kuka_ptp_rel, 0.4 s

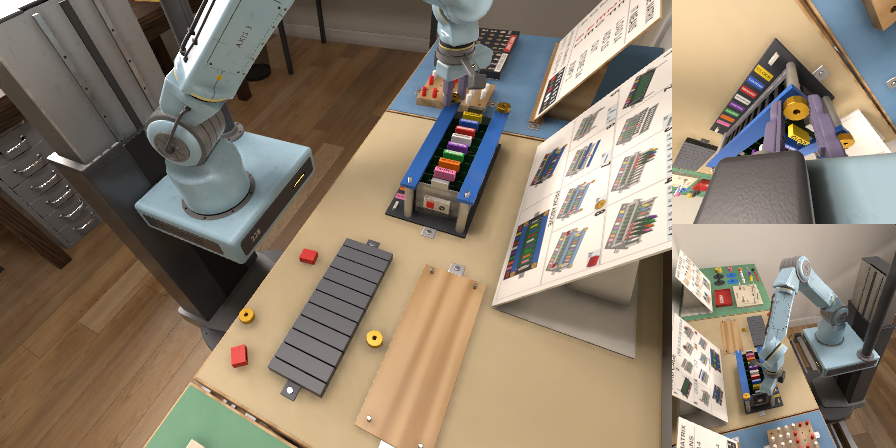R joints -15 39 36 97 -44 62 -99, 471 332 111, 0 1 -100, 59 81 1, 24. Torso joints 460. Base. Camera 632 -383 567, -37 53 -76, 88 46 -11

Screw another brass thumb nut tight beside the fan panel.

PTP_REL {A1 -7.75, A2 -2.31, A3 -10.56, A4 -0.25, A5 8.76, A6 -2.48, A7 42.26}
GRIP(0.0)
